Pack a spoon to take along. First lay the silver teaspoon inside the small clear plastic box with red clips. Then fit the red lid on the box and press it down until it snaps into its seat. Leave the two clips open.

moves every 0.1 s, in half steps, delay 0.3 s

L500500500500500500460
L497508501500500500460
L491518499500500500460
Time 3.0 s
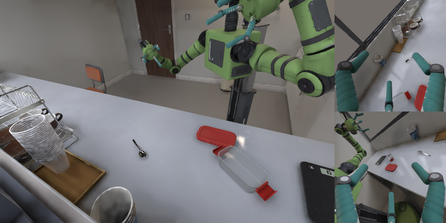C535 R479564474531514406405504469102e507603550 L532515363409536479476496597102e611557358

L479542499501498498460
L468568498502498497471
L456596498502496497500
L447612497502496497500
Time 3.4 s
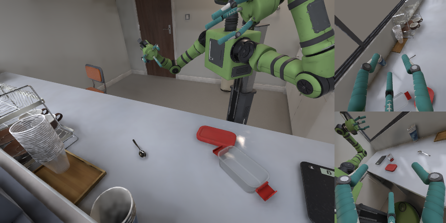C535 R479564474532514406405504469102e507603550 L531518363409536479476496597046e610559358

L443622497502496497500
L442624498503496495500
L442626498502494494500
L441624500503492492500
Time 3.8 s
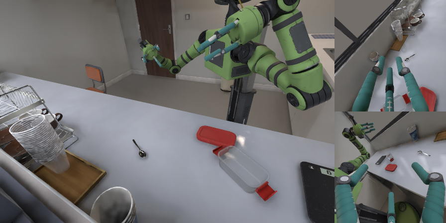C535 R479564474532514406405504469102e507603550 L523534362411538477473495596030e605573359

L440622502503492492500
L437620502505492492500
L435620501506490490500
L434618503506488487500
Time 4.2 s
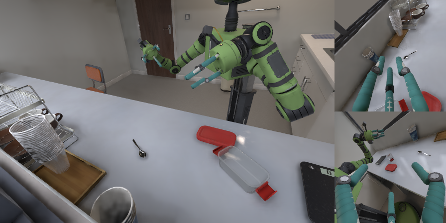C535 R479564474532514406405504469102e507603550 L513555362413542474470495595030e604586363

L430616505507486485500
L426612508508484484500
L421606509510480480500
L420596511512476477500
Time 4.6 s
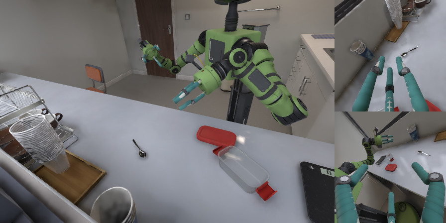C535 R479564474531514406405504469102e507603550 L502574362418549471463494593030e602590365

L419580515514472474500
L422562519514470471500
L427542522515470469500
L433528524515470469500e364484539
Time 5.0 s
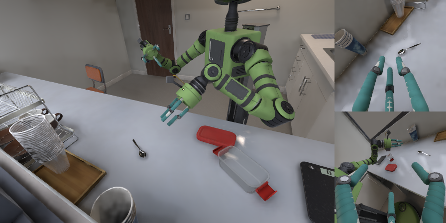C535 R479564474531514406405504469102e507603550 L489591364428560465451493587030e587593366

L439516525515470469500e374462534
L443510526515468469500e384448533
L444508524515468469500e391440537
L444512524515468469500e396438545
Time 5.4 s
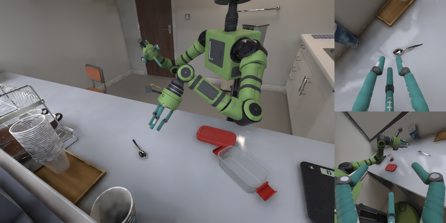C535 R479564474531514406405504469102e507603550 L478597368447575460436496577030e565592372

L444520524515470469500e402434549
L444528521515470469500e408430555
L443538518514470471500e415428562
L444548514514472474500e416426572
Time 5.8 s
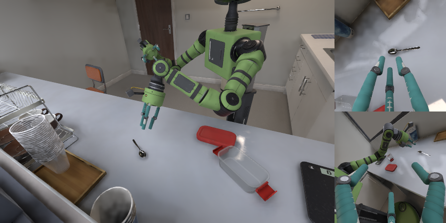C535 R479564474531514406405504469102e507603550 L468600372469586459423503564030e547582379

L454552509511476479500e430438572
L466552502510482485500e445452564
L479544496505490492500e467474545
L488532492e485490524
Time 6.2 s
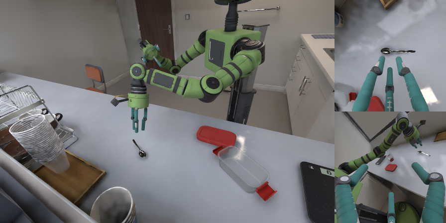C535 R479564474531514406405504469102e507603550 L459607374490592463415512551030e533570391

L494520494
L498510496
L498506499500500500500
hold
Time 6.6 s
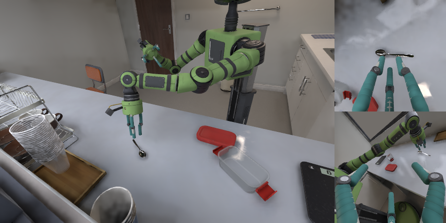C535 R479564474532514406405504469102e507603550 L456612374496593464413514548030e529567397

hold
L500500500
hold
hold
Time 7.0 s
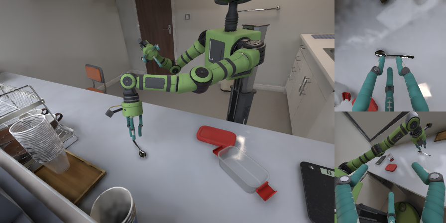C535 R479564474532514406405504469102e507603550 L456613373496593464413514548030e528567397

L500516496
L500532493500498500500
L501554487
L501564487500496500500
L501562487
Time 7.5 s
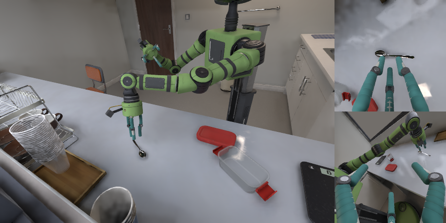C535 R479564474532514406405504469102e507603550 L456614373496593464413514548030e528567397

L501550491
L500536496
L500526500
L500516500
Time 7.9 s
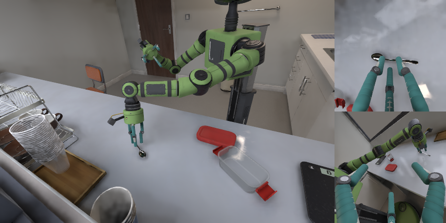C535 R479564474532514406405504469102e507603550 L457624371496593465412514546030e528571399

hold
hold
hold
hold
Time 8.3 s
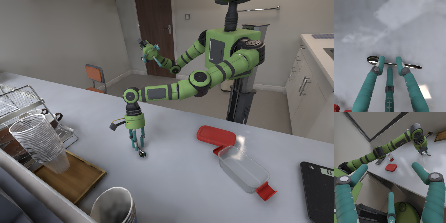C535 R479564474532514406405504469102e507603550 L457628371496593464412514546030e528572399

hold
L500504500500500500470
hold
hold
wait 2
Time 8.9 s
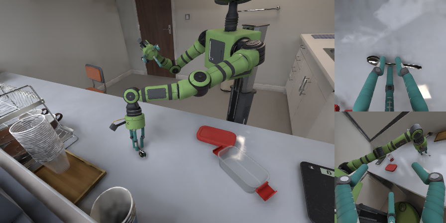C535 R479564474532514406405504469102e507603550 L457628371496593464412514546011e528572399

L500492500
L504482498
L517462492
L539446484
L566436471501500498500
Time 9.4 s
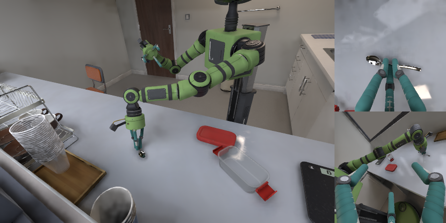C535 R479564474532514406405504469102e507603550 L457628371496593464412514546011e528572399

L590434463
L604432455502500497500
L612434455502502497500e593486403
L614438454e599472409
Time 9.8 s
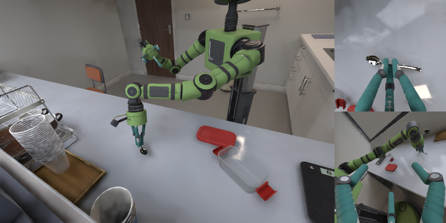C535 R479564474532514406405504469102e507603550 L463619368496593464412514546011e537573386

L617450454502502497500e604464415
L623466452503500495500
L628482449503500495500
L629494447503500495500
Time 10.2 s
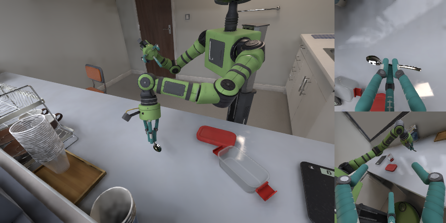C535 R479564474532514406405504469102e507603550 L481609361496593465413514547011e553570370

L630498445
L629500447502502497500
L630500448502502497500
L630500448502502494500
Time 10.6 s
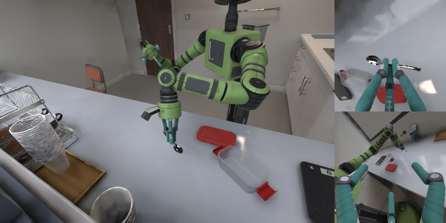C535 R479564474532514406405504469102e507603550 L501606353498594466413515548011e572567361

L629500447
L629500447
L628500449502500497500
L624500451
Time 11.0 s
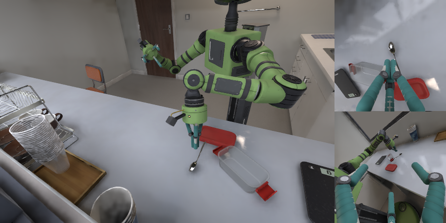C535 R479564474532514406405504469102e507603550 L522606344499594467414516549002e594562357

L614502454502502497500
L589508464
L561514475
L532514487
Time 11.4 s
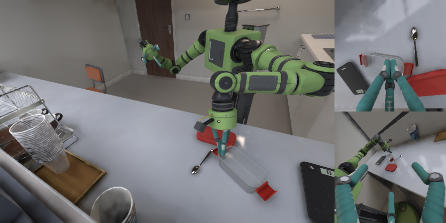C535 R479564474532514406405504469102e507603550 L543606335500594467415517549002e615553359

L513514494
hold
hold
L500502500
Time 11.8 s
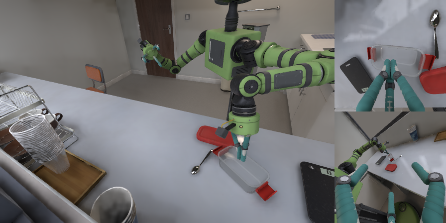C535 R479564474532514406405504469102e507603550 L553608331501595468415518550002e621548362

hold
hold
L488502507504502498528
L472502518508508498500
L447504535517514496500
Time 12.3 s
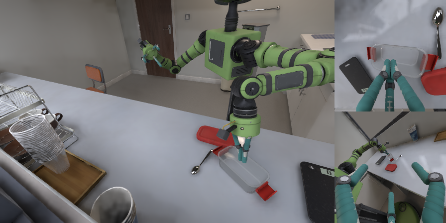C535 R479564474532514406405504469102e507603550 L553609331501595468415518550002e621549362

L426506550523520493500
L410508559529524492500
L404510565530526491500
L407514564529526492500
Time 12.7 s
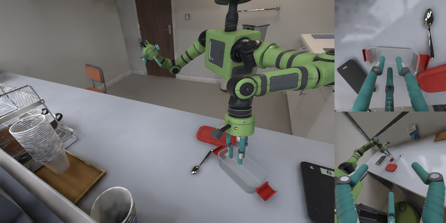C535 R479564474531514406405504469102e507603550 L547609336501597475419516556030e615552359

L416522558525524494500
L440542542519516496500
L462560526511510498500
L483574513
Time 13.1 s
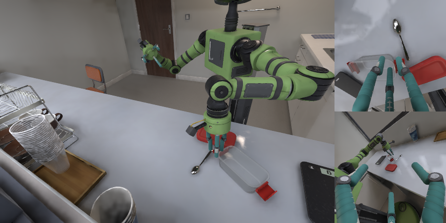C535 R479564474531514406405504469102e507603550 L531611346503599490429509569030e599561357

L492576505502502501500
L499566502
L501550498
L500534500
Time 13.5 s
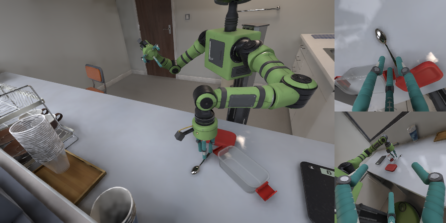C535 R479564474531514406405504469102e507603550 L526622349505600495432506573030e594566357

L500522500
hold
hold
hold
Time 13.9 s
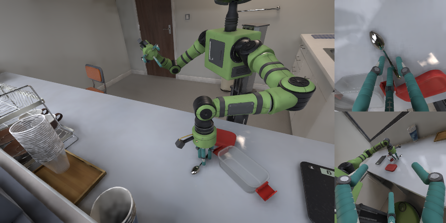C535 R479564474532514406405504469102e507603550 L526629349504600496432506573030e594568357

hold
L502504497
L505504496500500500470
hold
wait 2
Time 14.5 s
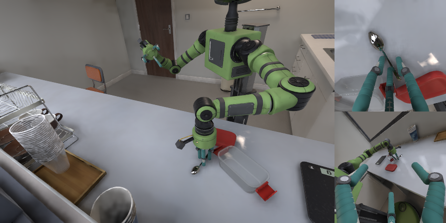C535 R479564474532514406405504469102e507603550 L526629349503600496432505573030e594567357

L501500498
L501494498
L500482500499498497500
L500460500500494500500
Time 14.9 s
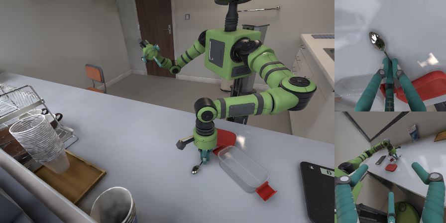C535 R479564474532514406405504469102e507603550 L527629349503600496432506573011e595567357

L499436502500486500500
L500416500500476500500
L503406499500466500500
L508414495500460500500
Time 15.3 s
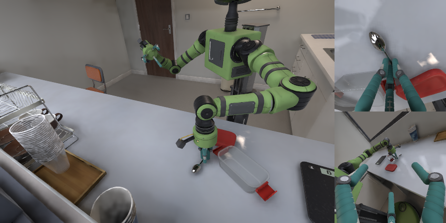C535 R479564474532514406405504469102e507603550 L527625349504600496430506571011e595566357

L517432492500456500500
L525458487501454498500
L534480484501454498500
L538494481501454498500
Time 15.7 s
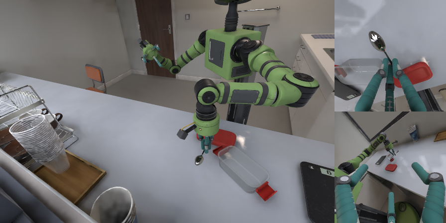C535 R479564474532514406405504469102e507603550 L528610348505600496417506555011e595563357

L539500480500452500500
L539500480500452500500
L541500481500452500500
L541500481500454500500
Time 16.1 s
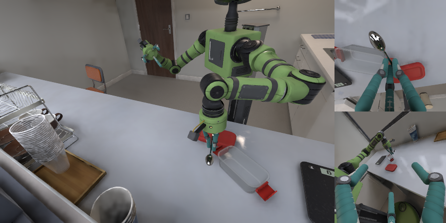C535 R479564474532514406405504469102e507603550 L534608345506600498405506531011e599561357

L540500483500454500500
L539500480500454500500
L539500480500452500500
L539500480500452500500
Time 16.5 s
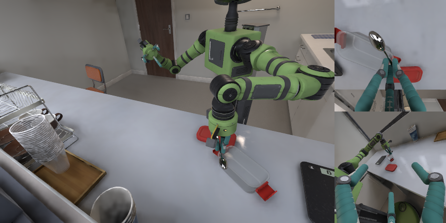C535 R479564474532514406405504469102e507603550 L540608342506600500400506505011e605558357

L539500480500452500500
L541500481500454500500
L538500481498456499500
L533504485500462500500
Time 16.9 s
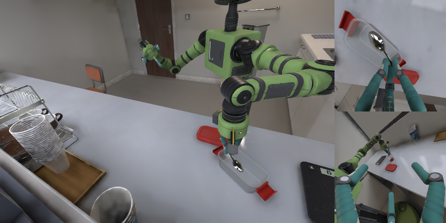C535 R479564474532514406405504469102e507603550 L547608339506600502403506478011e610555358

L525508487500470500500
L517510492500480500500
L508510495
hold
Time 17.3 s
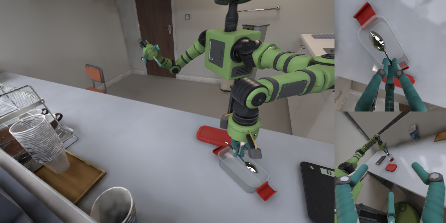C535 R479564474532514406405504469102e507603550 L552608336505600503410506456011e615552359

L500504500
hold
hold
hold
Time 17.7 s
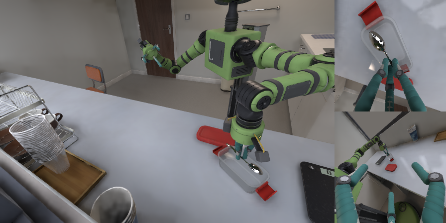C535 R479564474532514406405504469102e507603550 L553610336505600503412506452011e616551360

L501516498500502500500
L501534498500506500500
L502560497
L499576497
L498580499
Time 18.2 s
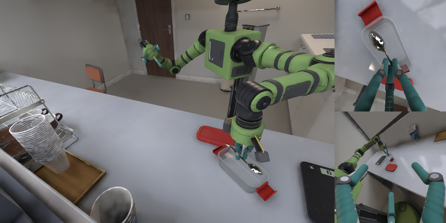C535 R479564474532514406405504469102e507603550 L553611336505600503412506453011e615551360

L500570500
L500550500
L500532500
L500516500
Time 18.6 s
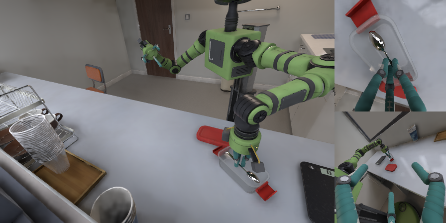C535 R479564474532514406405504469102e507603550 L553623335506600503411506454011e614553359

L500508500500500500511
hold
hold
hold
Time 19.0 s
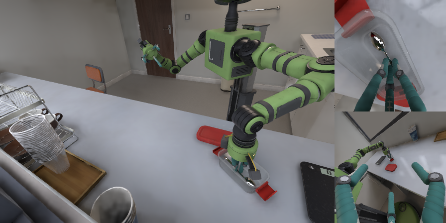C535 R479564474532514406405504469102e507603550 L553628335505600503411506454011e613554359

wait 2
L500486500
L500470500
L500438500
L498414503498500499514
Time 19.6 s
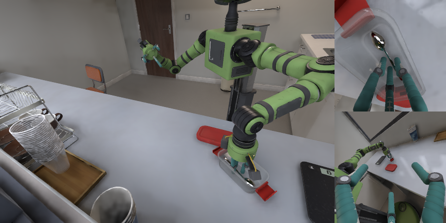C535 R479564474532514406405504469102e507603550 L553628336505600503411506454022e613554359

L490408520497500498500
L480420542496500495500
L467446571494498491500
L453472596491496487500
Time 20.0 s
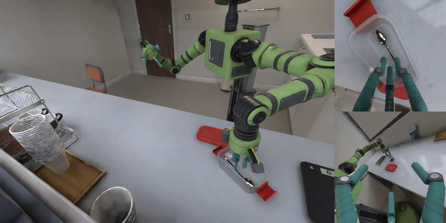C535 R479564474532514406405504469102e507603550 L553616336506600502411506454033e615552359

L444490611488496485500
L441498619486496484500e415552484
L440498621486496484500e399556490
L442498622488494485500e383548497
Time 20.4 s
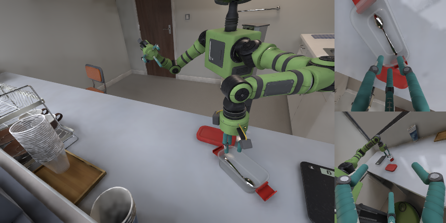C535 R479564474532514406405504469102e507603550 L547609350511599498412509453036e610555358

L440498623489494484500e371542505
L442500622489494484500e367520512
L443502615488496485500e369498519
L449506605487496487500e377486526
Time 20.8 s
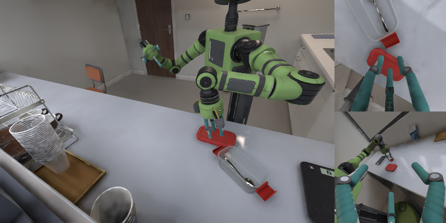C535 R479564474532514406405504469102e507603550 L537609369520597491415513450036e592564357

L460518581490498489500e407486524
L475528555e435488520
L487532527498498496500e470492509
L495526511e489490502
